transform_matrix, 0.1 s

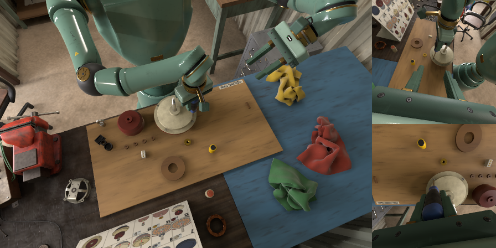R 486 51 221, 1 1 -100, 20 -98 -1, 29. L 501 237 359, -1 -71 -70, -100 1 0, 45. Base. Camera 770 -78 801, -36 13 -93, 34 94 0
right matrix: 0.979 0.204 0.014 0.486 0.203 -0.979 0.009 0.051 0.015 -0.006 -1.000 0.221; gripper: 0.029
left matrix: -0.005 -1.000 -0.009 0.501 -0.702 0.010 -0.712 0.237 0.712 0.003 -0.702 0.359; gripper: 0.045
base: 0.000 0.000 0.000

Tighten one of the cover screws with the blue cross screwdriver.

right matrix: 0.979 0.201 0.011 0.486 0.201 -0.979 0.010 0.051 0.013 -0.007 -1.000 0.214; gripper: 0.019
